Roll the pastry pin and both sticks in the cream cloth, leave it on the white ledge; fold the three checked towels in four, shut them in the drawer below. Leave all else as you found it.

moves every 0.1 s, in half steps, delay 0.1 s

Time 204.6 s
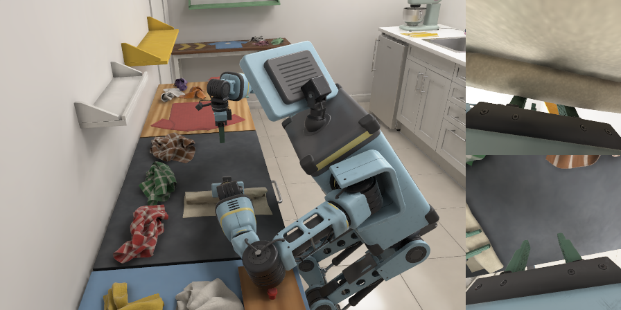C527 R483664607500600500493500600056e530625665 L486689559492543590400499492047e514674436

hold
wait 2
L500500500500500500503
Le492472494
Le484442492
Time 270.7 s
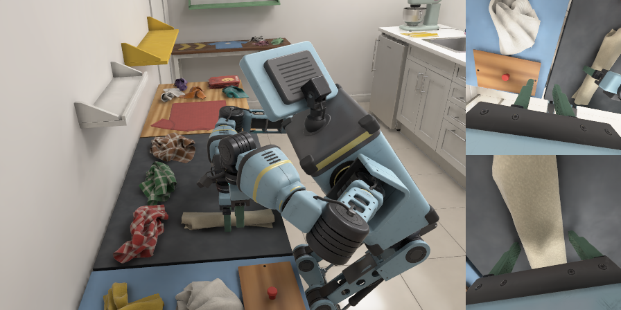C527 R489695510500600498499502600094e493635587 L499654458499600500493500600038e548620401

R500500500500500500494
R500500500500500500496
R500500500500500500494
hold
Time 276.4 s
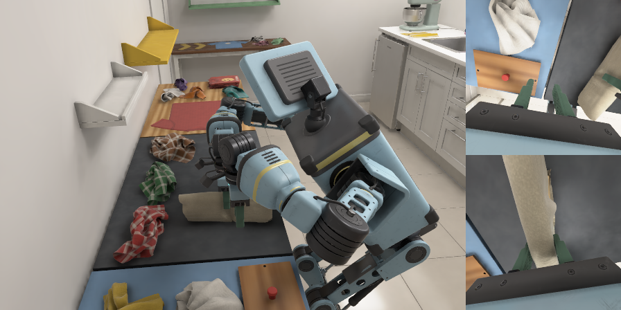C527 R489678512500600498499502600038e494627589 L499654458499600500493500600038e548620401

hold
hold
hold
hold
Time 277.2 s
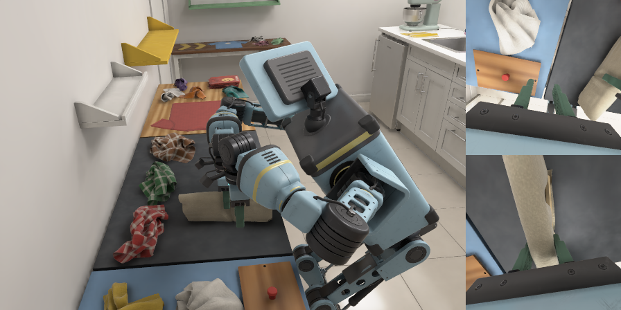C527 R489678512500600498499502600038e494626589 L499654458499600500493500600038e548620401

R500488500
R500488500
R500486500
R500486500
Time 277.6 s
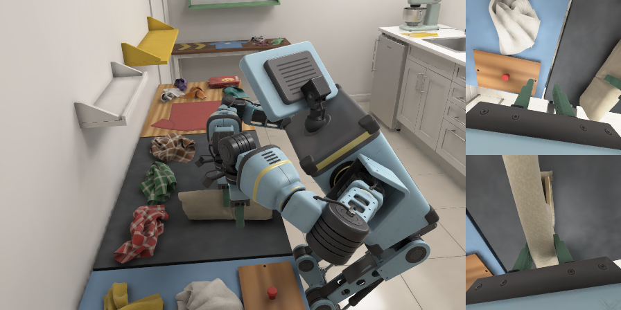C527 R489676512500600498499502600038e494625589 L499654458499600500493500600038e548620401

R500484500
R500484500
R500484500
R502482500
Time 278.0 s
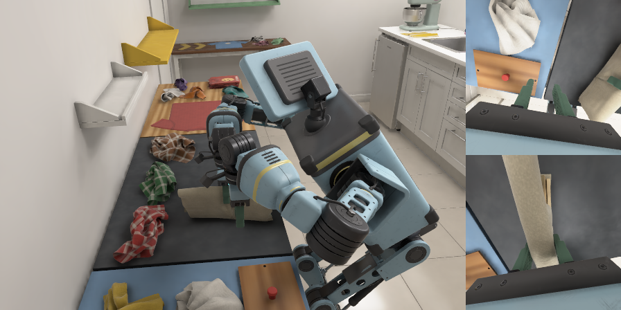C527 R489672512500600498499502600038e495624589 L499654458499600500493500600038e548620401

R502482500e504486498
R500482500e504486496
R498482500e504486496
R500482500
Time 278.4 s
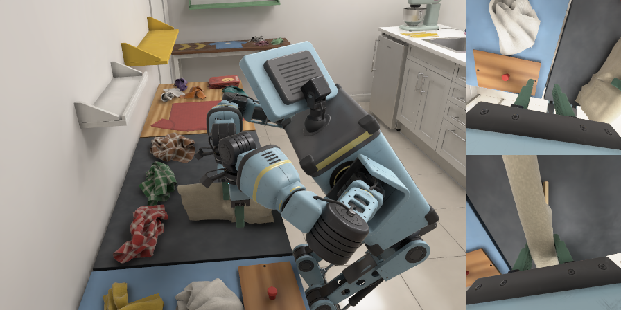C527 R489668512500600498499502600038e496621589 L499654458499600500493500600038e548620401

R500480500
R500478500
R500476500
R500476500
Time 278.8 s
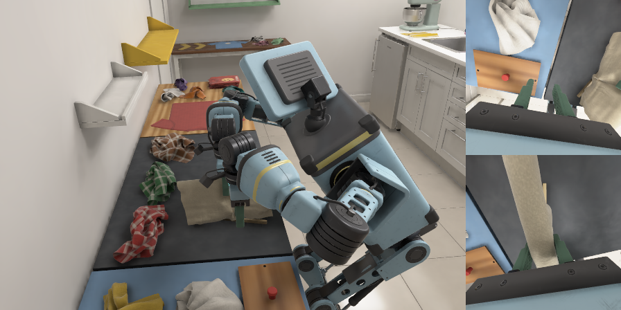C527 R489664512500600498499502600038e496619588 L499654458499600500493500600038e548620401

R502480500
R502486500
R500492500
hold
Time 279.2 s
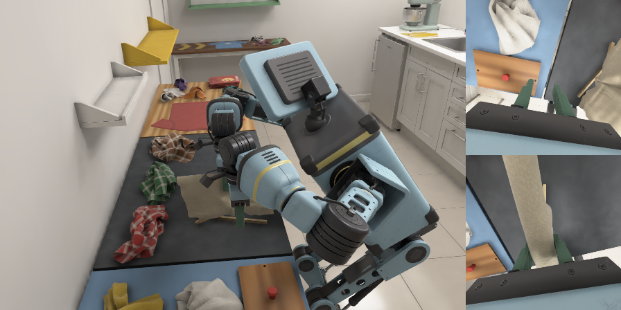C527 R489661512500600498499502600038e497617588 L499654458499600500493500600038e548620401

hold
hold
hold
hold
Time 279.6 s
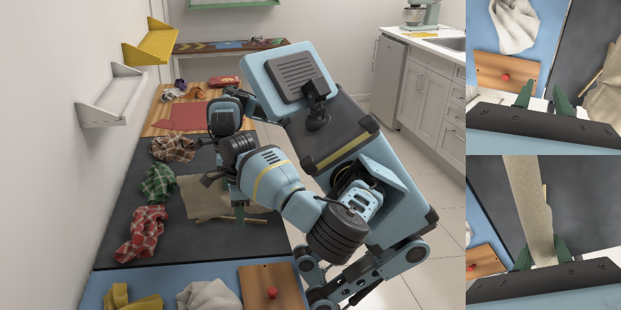C527 R489660512500600498499502600038e497617588 L499654458499600500493500600038e548620401

hold
hold
hold
hold
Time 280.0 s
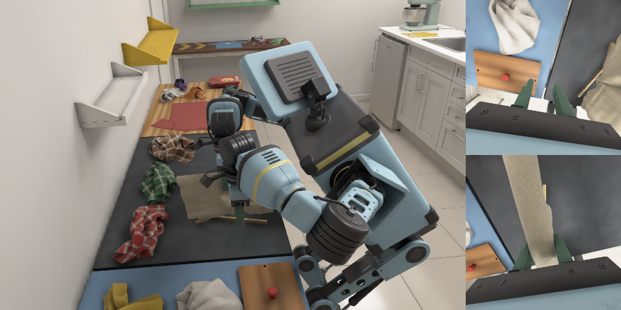C527 R489660512500600498499502600038e497617588 L499654458499600500493500600038e548620401

hold
hold
hold
hold
hold
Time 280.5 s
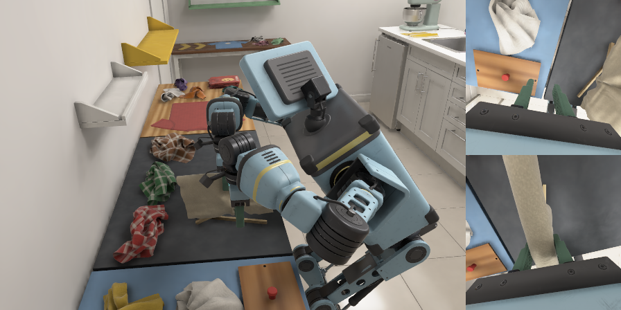C527 R489660512500600498499502600038e497617588 L499654458499600500493500600038e548620401

R500500508502502500500
R502500516502506500500
R503500522500506500500
R503502526500506500500
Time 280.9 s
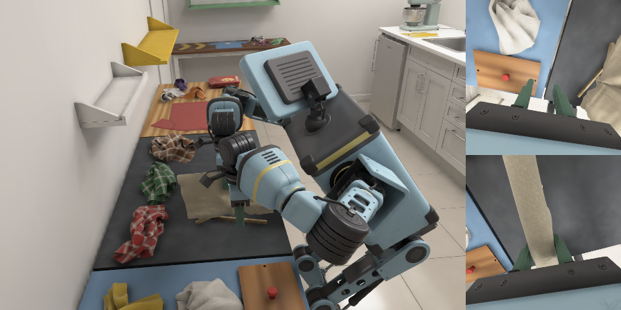C527 R490661515500600499502501600038e497617591 L499654458499600500493500600038e548620401

R503502530500506498500
R503502530500506498500
R503502528502508500500
R505502528502510500500
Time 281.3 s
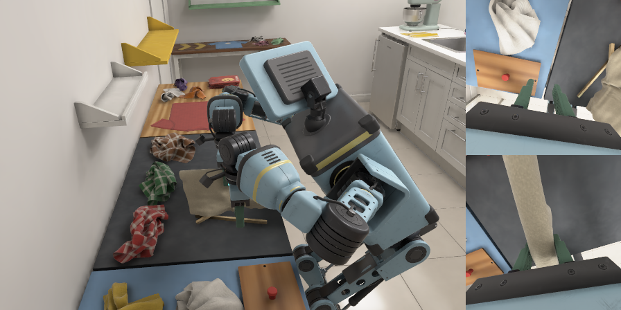C527 R490662521500600499508501600038e496618597 L499654458499600500493500600038e548620401

R505502530500510500500
R505502530500510500500e503494532
R505500530500512500500
R505500530500512500500
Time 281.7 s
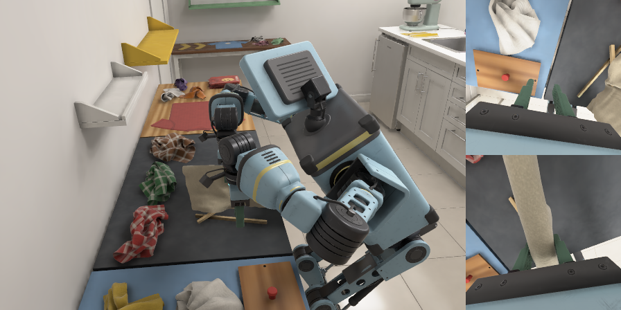C527 R492662528500600499516501599038e497617604 L499654458499600500493500600038e548620401

R505500532500510500500
R505502532500510500500
R507502528500512500500
R507500526500512500500
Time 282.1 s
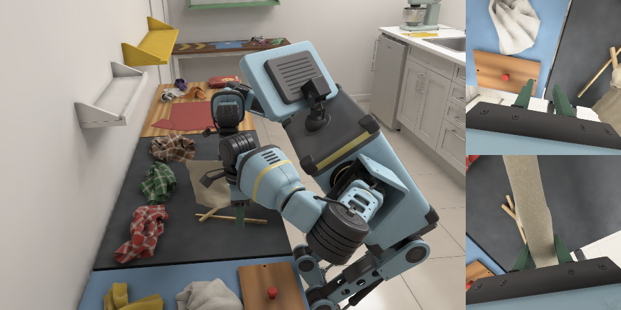C527 R493663535500600499524501597038e497617611 L499654458499600500493500600038e548620401

R505500524500512500500
R504500520500512500500
R502500516500512500500
R502498512500510500500
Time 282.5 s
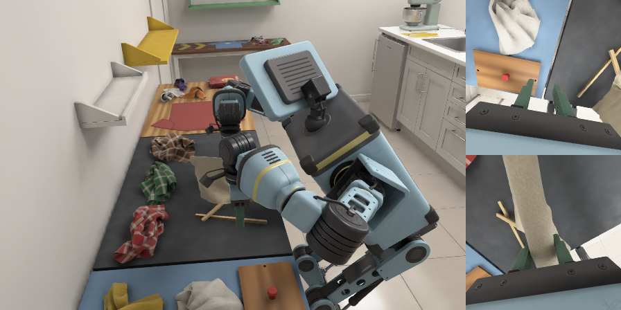C527 R494663539500600499533501594038e498617616 L499654458499600500493500600038e548620401

R502498506500506500500
hold
hold
hold
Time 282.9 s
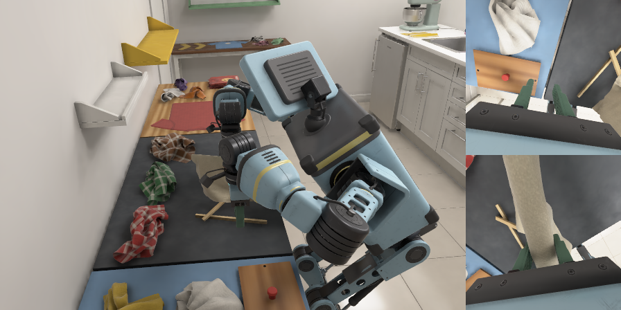C527 R494663540500600499536501593038e499617616 L499654458499600500493500600038e548620401

hold
hold
hold
hold
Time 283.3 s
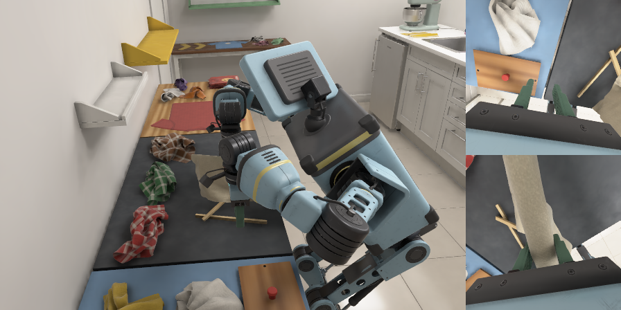C527 R494663540500600499536501593038e498617616 L499654458499600500493500600038e548620401

hold
hold
hold
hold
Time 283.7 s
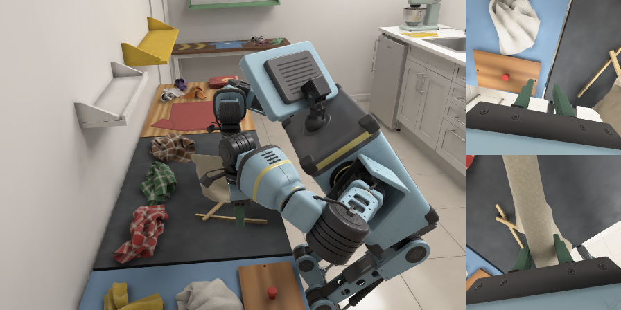C527 R494663540500600499536501593038e498617616 L499654458499600500493500600038e548620401

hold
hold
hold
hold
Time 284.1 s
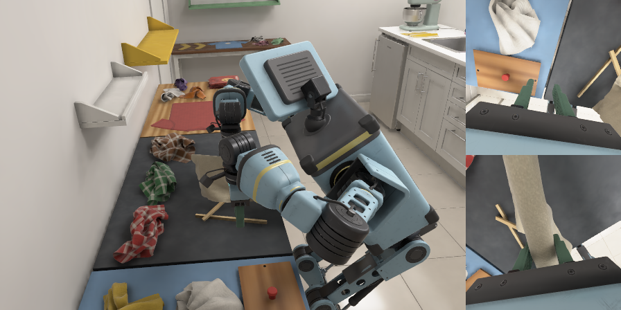C527 R494663540500600499536501593038e498617616 L499654458499600500493500600038e548620401

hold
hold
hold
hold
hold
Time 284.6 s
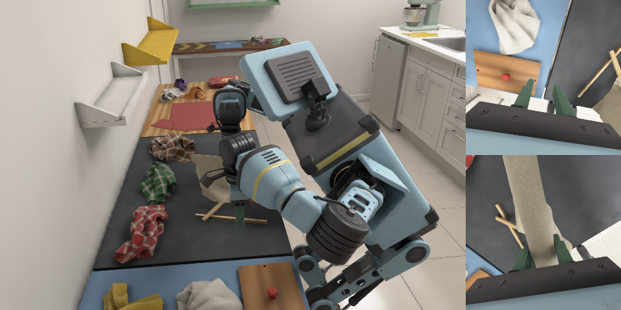C527 R494663540500600499536501593038e498617616 L499654458499600500493500600038e548620401

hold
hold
L486506514
R500496500 L471512527
L459518539
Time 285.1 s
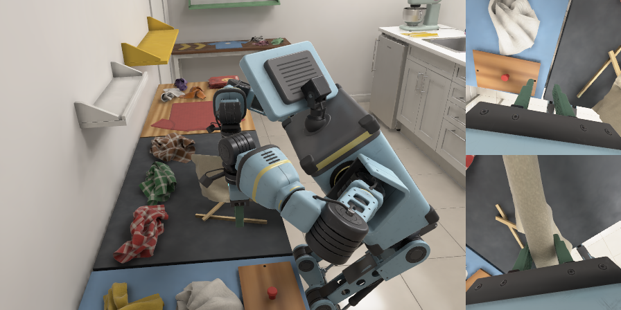C527 R494663540500600499536501593038e499617616 L497655460499600500493500600038e544620403

R500494500 L453522547
R500494500 L451524553
R500494500 L451526555
R500494500 L455526553e451494545
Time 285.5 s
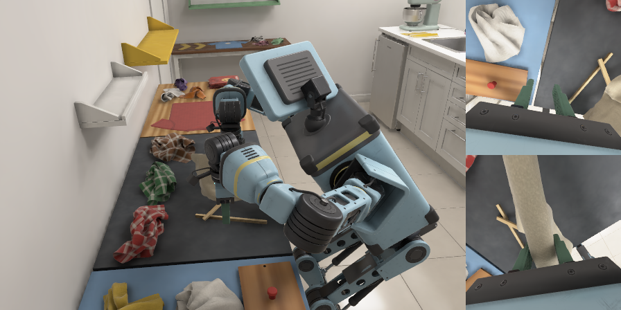C527 R494662540500600499536501593038e499617616 L486659471500600500493500600038e532619412

R500494500 L461524549500500500500e457494543
L469524547502492496500e461500539
R500496500 L477526547504482490500e463506537
R500496500 L479524549506478488500e465504539
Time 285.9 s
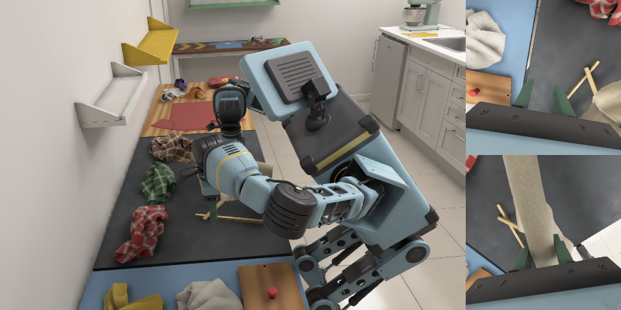C527 R494661540500600499536501593038e499617616 L478665482503600501488500599038e523619421

R500496500 L481526550506478486500e465510539
R500496500 L483526550506478486500e465516539
R500496500 L483528550506478488500e469512539
R500496500 L483526548504476488500e473512537
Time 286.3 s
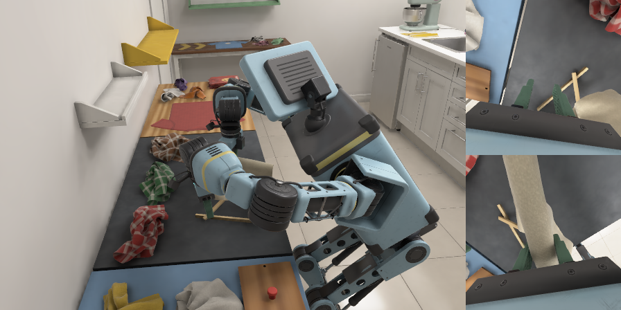C527 R494661540500600499536501593038e499616616 L474671493513599507471497596038e516621430

R502496500 L485526548504476488500
R500496500 L487524546506478488500
R500496500 L489522540506478486497
L489518536506478486497
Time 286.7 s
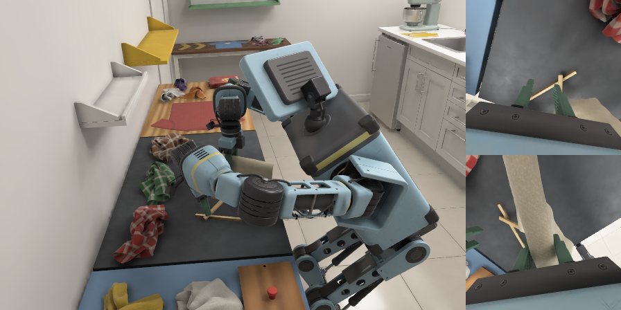C527 R494660540500600499536501593038e499616616 L471677504522597514452498588035e510625438

R500498500 L491516532506478488500
R500498500 L495512524506478488500
L498508518504478488500
L500504510
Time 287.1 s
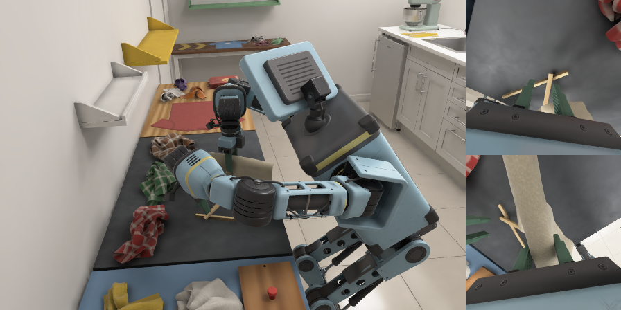C527 R494660540500600499536501593038e499616616 L470680510527594521439500580035e508629441

L500502502502496498500
hold
hold
hold
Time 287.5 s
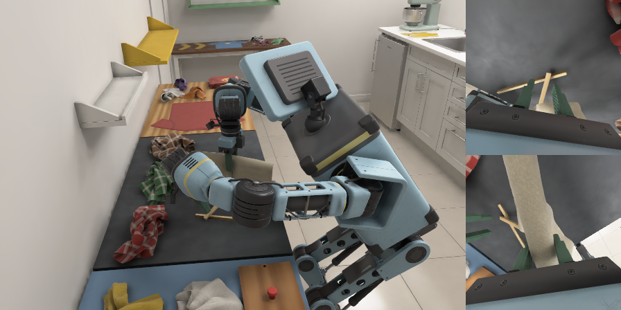C527 R494660540500600499536501593038e499616616 L469680510528593523436500577035e508629441

L502500502
L504502504
L504506506
L506508508
L506506508
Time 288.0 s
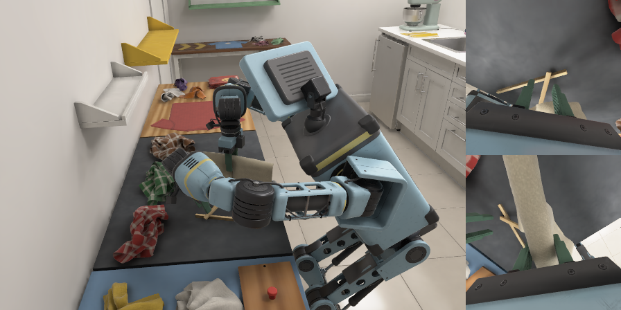C527 R494660540500600499536501593038e499616616 L470681511529593523436500577035e507629441

L506506508
L504506506
R500498500 L504506506
L506506508
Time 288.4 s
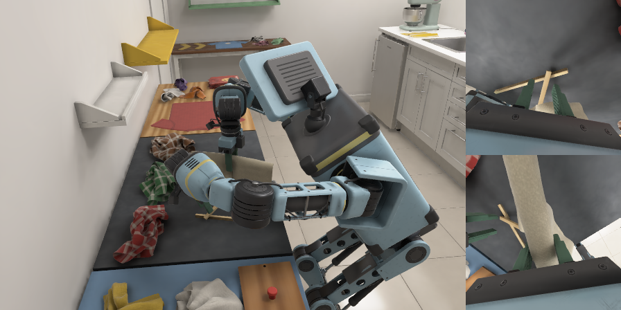C527 R494660540500600499536501593038e499616616 L471682513528593523436500577035e507630442

L506506508
L506506508
L504508508
L504508506
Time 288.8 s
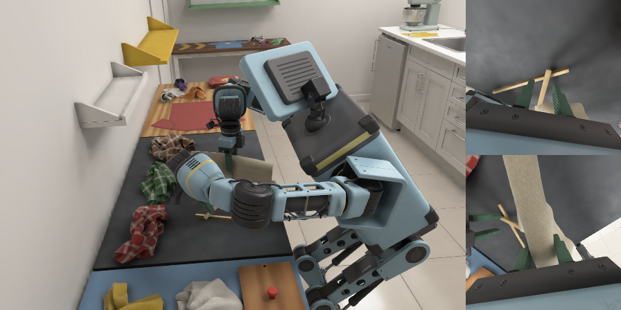C527 R494660540500600499536501593038e499616616 L473684515528593523436500577035e507631442

L506506506
L506506506e498496504
L506508508e500496502
L506506508
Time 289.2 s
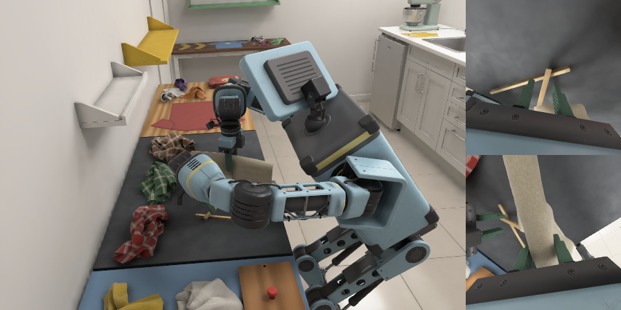C527 R494659540500600499536501593038e499616616 L474685516529593523436500577035e507630443

L504508506
L504508506
L506508506
L506508506
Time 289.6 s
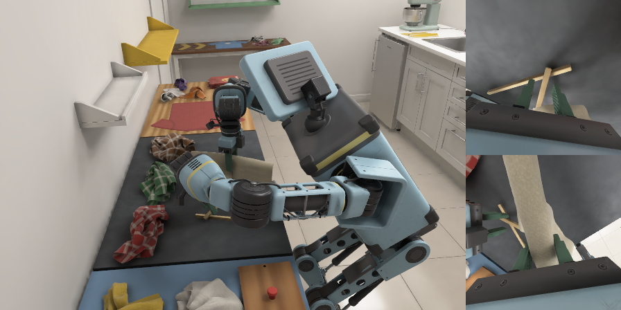C527 R494660540500600499536501593038e499616616 L475687518528593523436500577035e506631443

L504508504500500500497
L504510504
L504510504
L504510504
